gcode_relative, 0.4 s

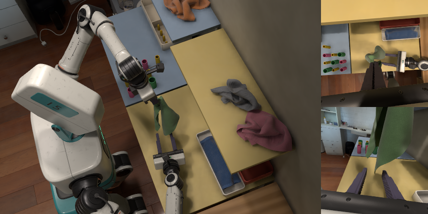R 383 14 79, 16 93 -34, 98 -17 0, 48. L 377 50 353, 21 1 -98, 8 -100 0, 2. Base. Camera 267 -600 1515, 9 46 -88, 93 -35 -9

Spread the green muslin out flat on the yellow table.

T1 G91 G1 X3.7 Y18.2 Z-6.0
T2 G91 G1 X0.0 Y0.0 Z0.0 A0.0 B0.0 C0.0 S5.4
